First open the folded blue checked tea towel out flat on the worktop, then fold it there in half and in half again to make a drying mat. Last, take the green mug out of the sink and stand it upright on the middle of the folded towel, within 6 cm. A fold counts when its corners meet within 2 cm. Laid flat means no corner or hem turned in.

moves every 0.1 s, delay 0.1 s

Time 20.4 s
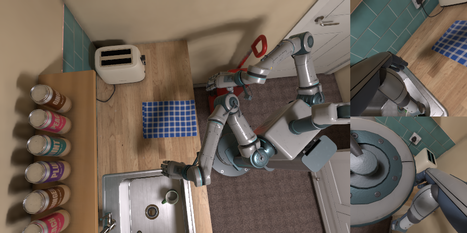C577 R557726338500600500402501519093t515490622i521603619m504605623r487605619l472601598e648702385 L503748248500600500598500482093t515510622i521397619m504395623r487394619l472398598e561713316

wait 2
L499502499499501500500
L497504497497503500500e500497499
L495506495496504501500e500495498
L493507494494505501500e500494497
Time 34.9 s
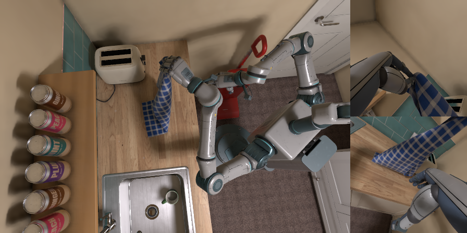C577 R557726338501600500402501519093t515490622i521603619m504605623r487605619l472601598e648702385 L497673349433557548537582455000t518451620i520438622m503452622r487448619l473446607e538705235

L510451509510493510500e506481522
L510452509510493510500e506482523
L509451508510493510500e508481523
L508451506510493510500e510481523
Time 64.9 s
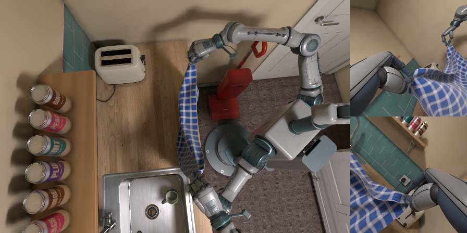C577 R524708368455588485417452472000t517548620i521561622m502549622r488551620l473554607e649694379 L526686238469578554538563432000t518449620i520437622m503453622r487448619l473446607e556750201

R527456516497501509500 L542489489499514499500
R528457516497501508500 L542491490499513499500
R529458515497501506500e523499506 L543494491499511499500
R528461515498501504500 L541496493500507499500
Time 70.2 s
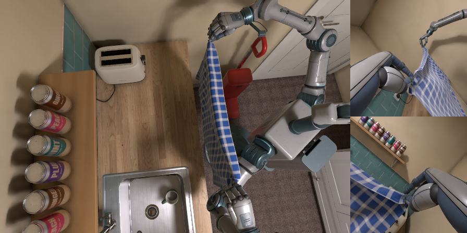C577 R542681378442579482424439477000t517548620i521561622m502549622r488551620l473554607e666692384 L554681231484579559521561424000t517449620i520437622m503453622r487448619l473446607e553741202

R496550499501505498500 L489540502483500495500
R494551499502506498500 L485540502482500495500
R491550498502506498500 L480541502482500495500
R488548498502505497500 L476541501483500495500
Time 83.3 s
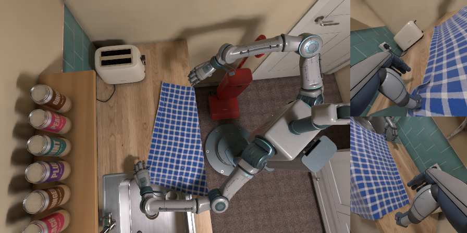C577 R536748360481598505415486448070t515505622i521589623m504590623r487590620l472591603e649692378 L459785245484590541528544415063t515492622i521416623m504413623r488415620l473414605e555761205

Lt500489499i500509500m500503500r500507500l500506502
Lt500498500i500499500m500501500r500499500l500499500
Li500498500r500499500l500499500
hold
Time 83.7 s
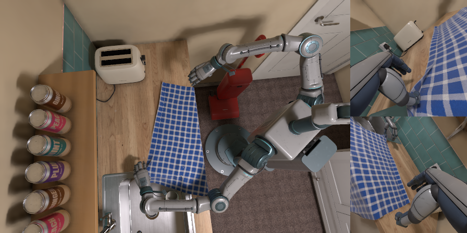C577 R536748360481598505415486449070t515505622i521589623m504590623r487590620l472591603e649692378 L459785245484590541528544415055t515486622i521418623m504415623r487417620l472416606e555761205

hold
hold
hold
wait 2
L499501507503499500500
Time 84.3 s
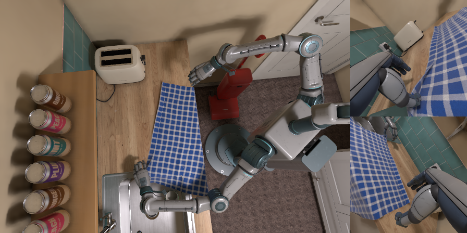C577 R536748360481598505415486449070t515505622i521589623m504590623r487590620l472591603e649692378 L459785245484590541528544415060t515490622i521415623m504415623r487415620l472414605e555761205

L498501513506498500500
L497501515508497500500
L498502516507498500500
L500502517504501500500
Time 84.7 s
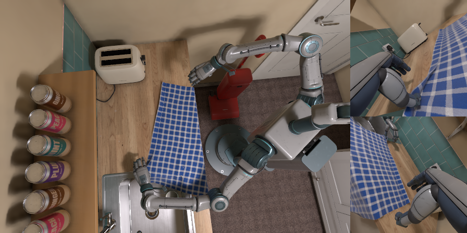C577 R536748361481598505415486449070t515505622i521589623m504590623r487590620l472591603e649692378 L458785250483586548531551420060t515490622i521415623m504415623r487415620l472414605e556763205

L500502519502504500500
L501501520500505500500
L502501521500505500500
L503501522500505500500
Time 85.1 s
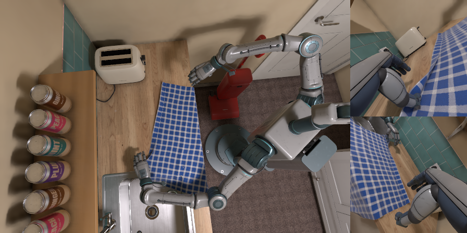C577 R536748361481598505415486449070t515505622i521589623m504590623r487590620l472591603e649692378 L459786259486585551526553419060t515490622i521415623m504415623r487415620l472414605e554763207

L504500523500505500500e493493502
L504500524500505500500
L504500524500505500500
L504500524500505500500e493491503
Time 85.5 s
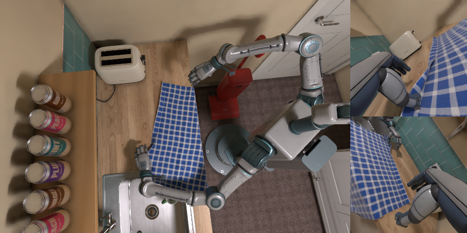C577 R536748360481598505415486449070t515505622i521589623m504590623r487590620l472591603e649692378 L461786268490585552521553418060t515490622i521415623m504415623r487415620l472414605e551760208

L504499524500505500500e493487502
L504500523500505500500e493488503
L504500523501504501500e492488503
L504500524501504501500e491486504
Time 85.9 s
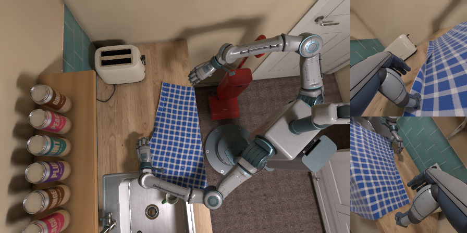C577 R536748360481598505415486449070t515505622i521589623m504590623r487590620l472591603e649692378 L463786280494585552514553416060t515490622i521415623m504415623r487415620l472414605e548756210

L504500524500504500500e489484506
L504499524500504500500e488480507
L504500522500504500500
L503500514
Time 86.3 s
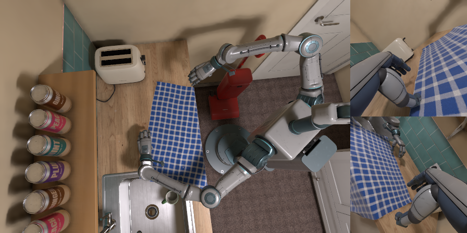C577 R536748360481598505415486449070t515505622i521589623m504590623r487590620l472591603e649692378 L465786289497585553509553416060t515490622i521415623m504415623r487415620l472414605e544748212

hold
hold
hold
hold
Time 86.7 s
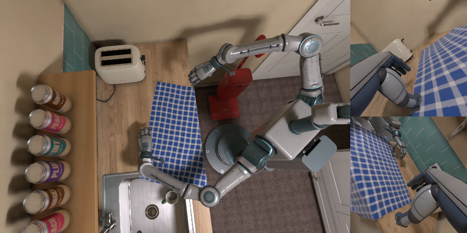C577 R536748360481598505415486449070t515505622i521589623m504590623r487590620l472591603e649692378 L466786293498585553507553415060t515490622i521415623m504415623r487415620l472414605e542746213

L502495513496494498500t500493500i500507500m500506500r500505500l500505501
L503489526492487497500t500487500i500513500m500512500r500512500l500511502
L504487536492485498500i500513500m500512500
L505490543493487498500i500512500m500512500r500512500l500507501
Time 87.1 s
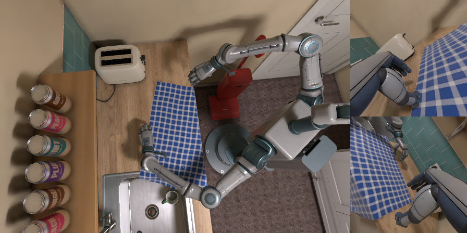C577 R536748360481598505415486449070t515505622i521589623m504590623r487590620l472591603e649692378 L467783300494589546519546413044t515482622i521423623m504423623r487422620l472421607e544747212

L506495546493488498500i500505500m500505500r500506500l500507501
L505499546494489498500t500498500i500504500m500504500r500505500
L505501547494489499500t500496500m500502500
L506503547494489499500t500496500
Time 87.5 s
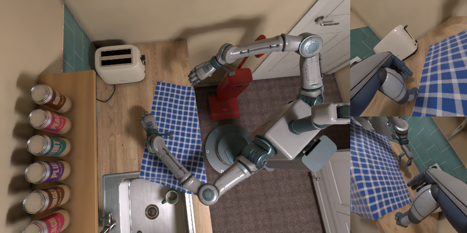C577 R536748360481598505415487449070t515505622i521589623m504590623r487590620l472591603e649692378 L469782316491593537534538414031t515477622i521431623m504431623r487430620l472428608e539738216

L506507546493488498500t500494498i500504499m500502499
L505510543493488498500t500499499i501500500m500501500e487445552
L503514532494490499500t500499500i500499500e493452551
L500517518496493499500m500499501e498467543
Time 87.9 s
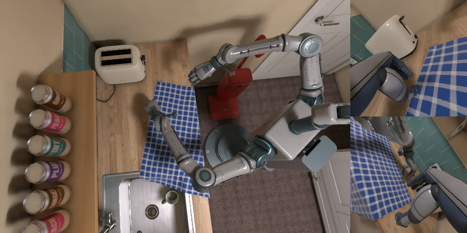C577 R536748361481598505415487449070t515505622i521589623m504590623r487590620l472591603e649692378 L472786338488596524551527418024t515472621i521434623m504433623r487432620l472430608e532720234

L500516508i500499500m500499500e499483528
L499512501e500493514
Le500498505
Lt499501500e500500501
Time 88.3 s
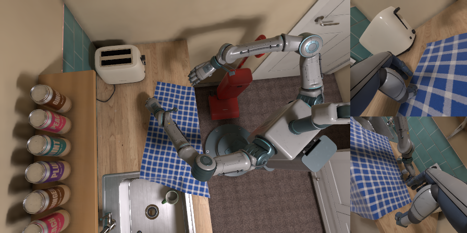C577 R536748360481598505415487449070t515505622i521589623m504590623r487590620l472591603e649692378 L472792341488597521555524420023t516471622i521432623m504432623r487432620l472430608e532711247

R499500501 L499502500t499503500e500500501
Le500499501
L499502500t499503501e500500500
Lt499503501e500500500
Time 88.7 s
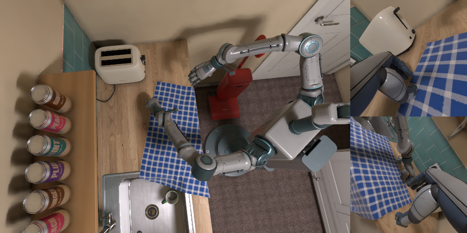C577 R536748361481598505415486449070t515505622i521589623m504590623r487590620l472591603e649692378 L472792341488597521555524420024t516471621i521432623m504432623r487432620l472430608e532711247

Le500501500
Lt499504501e500500500
Le500500500
Le500500500
Lt498504502e500500500
L497502499500499500500t498505502e500501500
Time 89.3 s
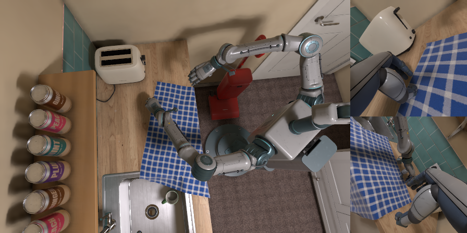C577 R536748361481598505415486449070t515505622i521589623m504590623r487590620l472591603e649692378 L473792341488597521555524420024t515471621i521432623m504432623r487432620l472430608e532711247

L489502498500497501500e498503502
L479503496500495501500e497506504
L474503496501495501500e496508505
L473503495501495501500e495510506
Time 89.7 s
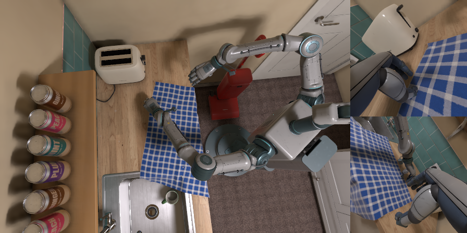C577 R536748360481598505415486449070t515505622i521589623m504590623r487590620l472591603e649692378 L468791340486597521558525422026t515473623i521432623m504432623r487432620l472430608e531712248

L473504495501495501500e496510506
L472503495501494502500e496510507
L473503495501494502500e496509508
L473504496501494501500t498503500
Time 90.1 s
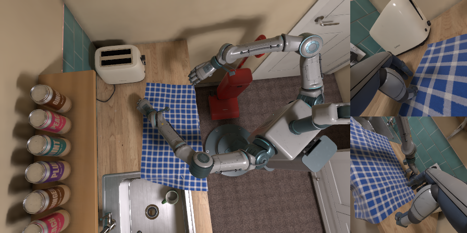C577 R536748360481598505415486449070t515505622i521589623m504590623r487590620l472591603e649692378 L458791339483596521563527427026t515473623i521432623m504432623r487432620l472430608e530716250

L473504496501495501500
L473504495501495501500
L473503495501494502500t499502500
L474503496501494502500
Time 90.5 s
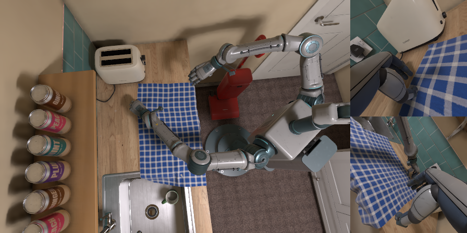C577 R536748361481598505415486449070t515505622i521589623m504590623r487590620l472591603e649692378 L447791338481596522568529433027t515474622i521432623m504432623r487432620l472430608e528721253

L483503497t499501500
L493503498
hold
Lt498501501
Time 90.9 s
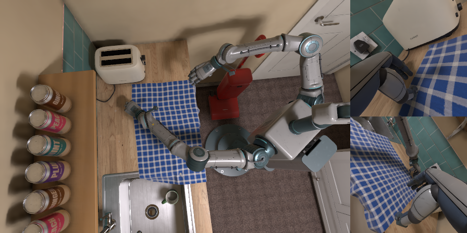C577 R536748361481598505415486449070t515505622i521589623m504590623r487590620l472591603e649692378 L440792337478595522571531437026t515473622i521432623m504432623r487432620l472430608e527724256

hold
Lt498500501
hold
Lt499501500
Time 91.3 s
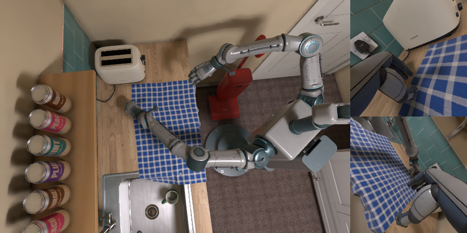C577 R536748361481598505415486449070t515505622i521589623m504590623r487590620l472591603e649692378 L440791337478595522571531437026t514473622i521432623m504432623r487432620l472430608e527724256

hold
hold
Lt500501500
hold
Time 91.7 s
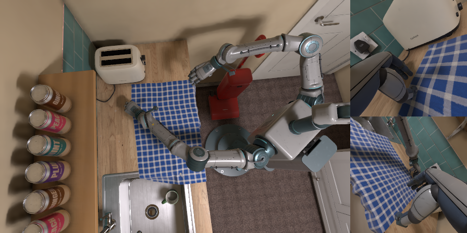C577 R536748361481598505415486449070t515505622i521589623m504590623r487590620l472591603e649692378 L440792337478595522571531437025t514472622i521432623m504432623r487432620l472430608e527724256

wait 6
Lt500502501
hold
hold
L492502498501499501500
L482502497502497503500
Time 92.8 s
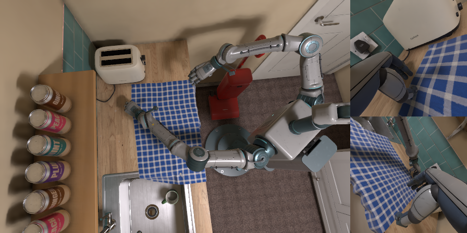C577 R536748360481598505415486449070t515505622i521589623m504590623r487590620l472591603e649692378 L440791337478595522571531437026t515473622i521432623m504432623r487432620l472430608e527724256

L475502496503495505500
L472502495504495505500
L473501495504495505500t499501500
L474500494504495505500
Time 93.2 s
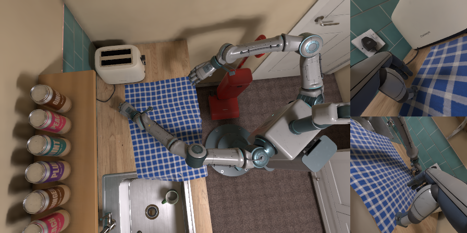C577 R536748361481598505415486449070t515505622i521589623m504590623r487590620l472591603e649692378 L431791336471593525573538443026t515473622i521432623m504432623r487432620l472430608e526730259

L482493495503497504500
L492483495
L501473487499500499500t500499500
L509469472497501496500
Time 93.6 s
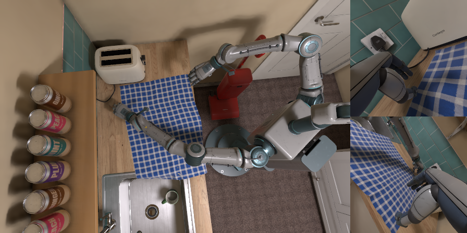C577 R535748361481598505415486449070t515505622i521589623m504590623r487590620l472591603e649692378 L423786334466590527574543448027t515474622i521432623m504432623r487432620l472430608e526734261

L513473458497501495500
L516481451497501496500e510489447
L517489448497501496500
L517493448498501496500
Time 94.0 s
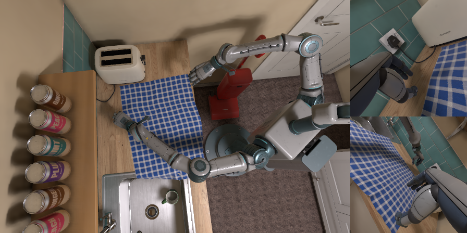C577 R536748360481598505415486449070t515505622i521589623m504590623r487590620l472591603e649692378 L429776315471593523575537445026t515473622i521432623m504432623r487432620l472430608e528725244

L518495449498501496500
L519497448497501496500
L518499448497501496500
L517501447498501496500
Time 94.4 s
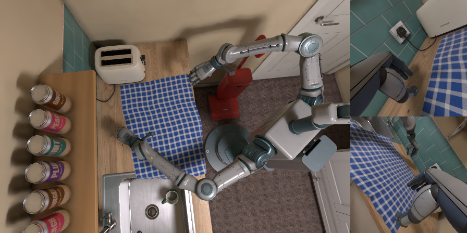C577 R536748361481598505415486449070t515505622i521589623m504590623r487590620l472591603e649692378 L435773295475595520576532443026t515473622i521432623m504432623r487432620l472430608e536731222

L517503448498502496500
L517505447497502496500
L517510449497501496500
L516517451497501496500
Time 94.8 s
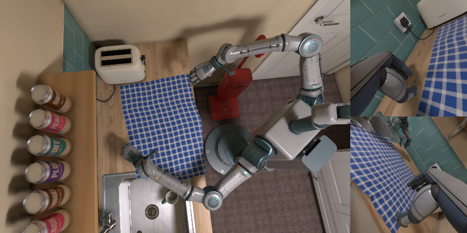C577 R536748361481598505415486449070t515505622i521589623m504590623r487590620l472591603e649692378 L443775270481597517576526441025t515473622i521432623m504432623r487432620l472430608e545748210

L511516464497501496500
L505508483
hold
hold
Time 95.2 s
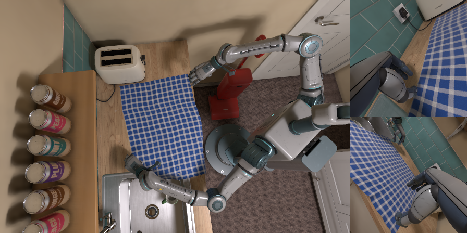C577 R536748360481598505415486449070t515505622i521589623m504590623r487590620l472591603e649692378 L447779258484598515577521439026t515473622i521432623m504432623r487432620l472430608e551756207

L500501499
L498512494
L497523491
L497525491
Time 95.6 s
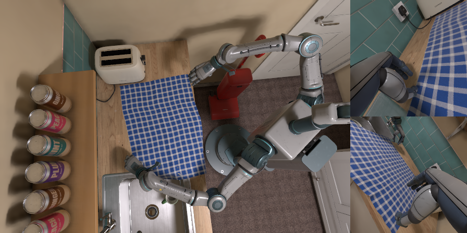C577 R536748361481598505415486449070t515505622i521589623m504590623r487590620l472591603e649692378 L446781257485598514577521439025t515473622i521432623m504432623r487432620l472430608e551756207

L497521493
L499516496
L500512498
L500506500
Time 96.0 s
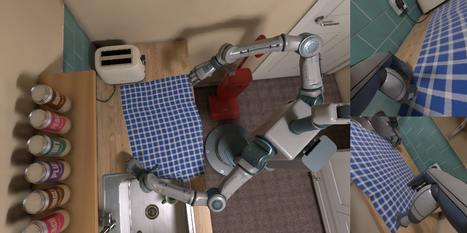C577 R536748361481598505415486449070t515505622i521589623m504590623r487590620l472591603e649692378 L445791254485598514577521439025t515472622i521432623m504432623r487432620l472430608e552758206

L500505500
hold
Lt500503501
hold
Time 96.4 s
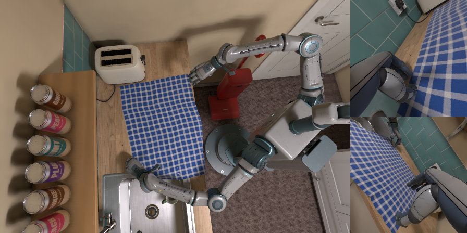C577 R536748361481598505415486449070t515505622i521589623m504590623r487590620l472591603e649692378 L445791254485598514577521439023t515470621i521432623m504432623r487432620l472430608e552758206

hold
L499503500t501504501
L499502500
Lt501505501
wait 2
L494502507500499501500
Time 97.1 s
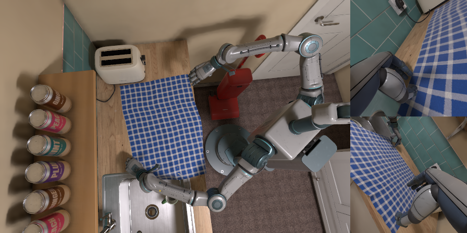C577 R536748361481598505415486449070t515505622i521589623m504590623r487590620l472591603e649692378 L445791254485598514577521439025t515472622i521432623m504432623r487432620l472430608e552757206

L486502515501498502500t500505501
L482502518501497502500
L482502517501497502500t500502501
L481502516502497502500
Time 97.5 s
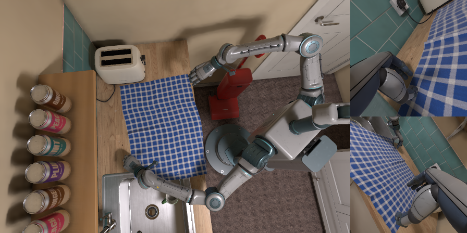C577 R536748361481598505415486449070t515505622i521589623m504590623r487590620l472591603e649692378 L441791259482597515578523441028t515475622i521432623m504432623r487432620l472430608e548753209

L480502515502496503500t500500501
L479502513502496503500
L477502510502496503500t500500501
L475501505501496503500
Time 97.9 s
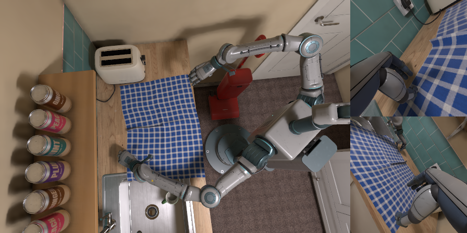C577 R536748360481598505415486449070t515505622i521589623m504590623r487590620l472591603e649692378 L433791266479596517580527446027t515474622i521432623m504432623r487432620l472430608e541743214

L475500502501495504500
L474499501501496504500t499500500
L475499500501497503500
L475500500501497502500
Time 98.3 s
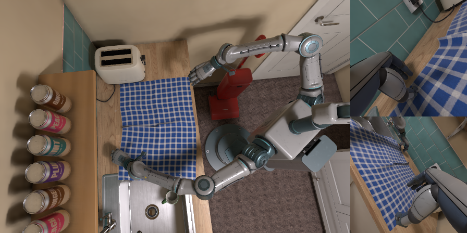C577 R536748361481598505415486449070t515505622i521589623m504590623r487590620l472591603e649692378 L422790267474595517582531452027t515474623i521432623m504432623r487432620l472430608e534732225

L477499499502497502500t500499499
L486500499
L496501500500499501500
L500500500
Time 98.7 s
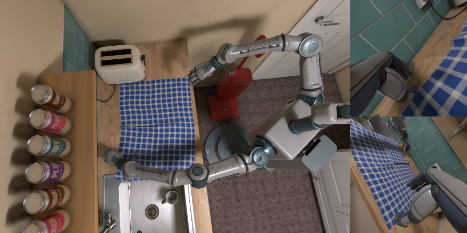C577 R536748361481598505415486449070t515505622i521589623m504590623r487590620l472591603e649692378 L413791267472594518583534455026t515473622i521432623m504432623r487432620l472430608e529736237

hold
hold
hold
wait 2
L503494497500501499500
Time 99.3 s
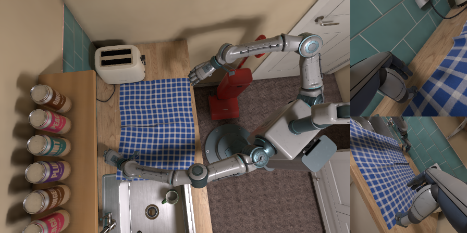C577 R536748361481598505415486449070t515505622i521589623m504590623r487590620l472591603e649692378 L413791267471594518583534455026t515473622i521432623m504432623r487432620l472430608e529735237

L506489495499502497500
L509490493498502497500
L511495491498501497500
L512501489498501497500
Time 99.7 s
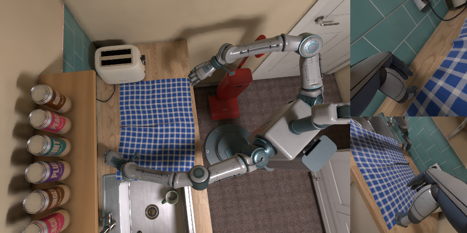C577 R536748361481598505415486449070t515505622i521589623m504590623r487590620l472591603e649692378 L415787266474595517583531453026t515473622i521432623m504432623r487432620l472430608e530733234

L512506490498502496500
L509510493499502496500
L506513495499502497500
L503509498
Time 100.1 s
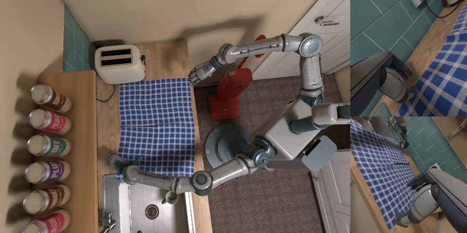C577 R536748360481598505415486449070t515505622i521589623m504590623r487590620l472591603e649692378 L420789261479597515583526451026t515473622i521432623m504432623r487432620l472430608e532732229

hold
L500500500
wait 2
L500501500
hold
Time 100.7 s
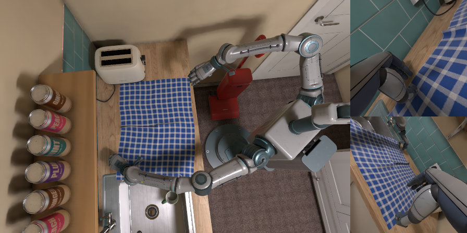C577 R536748361481598505415486449070t515505622i521589623m504590623r487590620l472591603e649692378 L421791260480597514583524449025t515472622i521432623m504432623r487432620l472430608e532733229

hold
L497501494
L495501489
L494501487
L494501486
